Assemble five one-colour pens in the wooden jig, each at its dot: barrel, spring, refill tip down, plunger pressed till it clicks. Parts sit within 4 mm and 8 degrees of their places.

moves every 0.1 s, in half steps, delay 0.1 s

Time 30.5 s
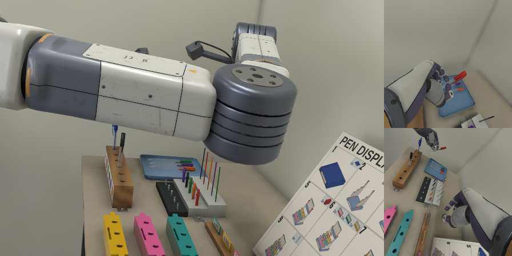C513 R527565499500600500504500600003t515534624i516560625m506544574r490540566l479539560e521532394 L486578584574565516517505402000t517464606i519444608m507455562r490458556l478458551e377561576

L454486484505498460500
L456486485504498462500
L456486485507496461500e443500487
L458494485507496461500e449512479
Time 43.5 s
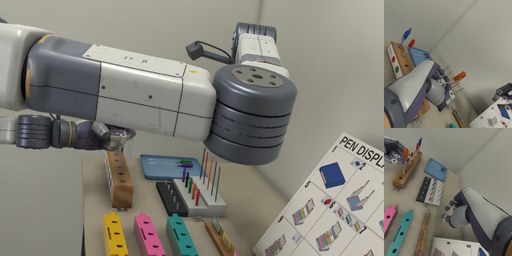C513 R527565499500600500504500600003t515534624i516560625m506544574r490540566l479539560e521532394 L477582528598508481481502402000t517464606i519444608m507455563r490458556l478458551e352591544

Le483508471
L500506500
hold
L500500500
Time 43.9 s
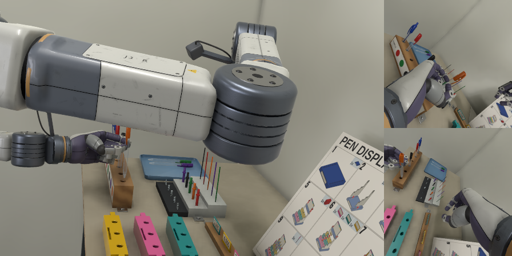C513 R527565499500600500504500600003t515534624i516560625m506544574r490540566l479539560e521532394 L476587527598503481481502402000t517464606i519444608m507455563r490458556l478458551e347593537

hold
hold
L498502500498500502500e495502493
L496508497493500503500e492506485
L496514497e490508476
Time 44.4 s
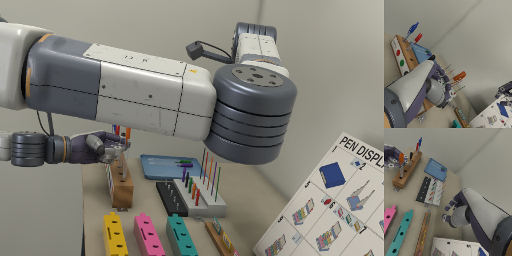C513 R527565499500600500504500600003t515534624i516560625m506544574r490540566l479539560e521532394 L476587527598504481481501402000t517464606i519444608m507455563r490458556l478458551e347593536

L498518498e490508474
L500518500501500504500e493506481
L500516500503500509500e496504487
L500510500502502512500e497502493
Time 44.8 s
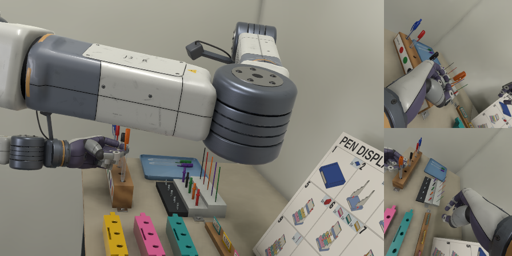C513 R527565499500600500504500600003t515534624i516560625m506544574r490540566l479539560e521532394 L475590527598506481481499402000t517464606i519444608m507455563r490458556l478458551e345595532

L500506500502500512500e498502498
L500506500502500512500
L500508500502500512500
L500508502502500512500
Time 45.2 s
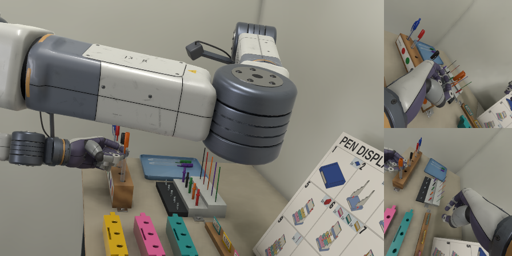C513 R527565499500600500504500600003t515534624i516560625m506544574r490540566l479539560e521532394 L475592527597514481481498402000t517464606i519444608m507455563r490458556l478458551e345595531

L500510500502500512500t502494497r500499500
L500512500502500511500
L500514500502500511500
L500520500
